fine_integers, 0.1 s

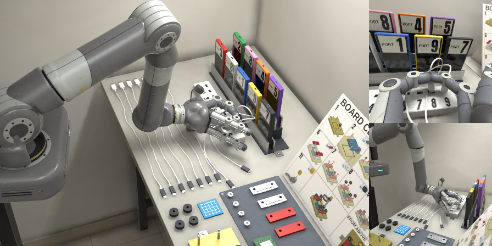R 645 309 73, 98 14 -17, 15 -99 2, 0, tips 0 -12 158, 30 124 157, 0 7 161, -30 124 158. Base. Camera 361 -1024 1251, 7 74 -67, 100 -9 1
64522,30917,7303,-23348,-1921,-19696,0,0,-1154,15780,3034,12442,15727,0,720,16072,-3034,12383,15782,0,0,0

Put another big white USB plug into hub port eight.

64108,30407,6459,-23385,-1867,-19620,9,0,160,14940,3034,12663,15505,0,-1466,14539,-3034,12600,15568,-10,0,-1
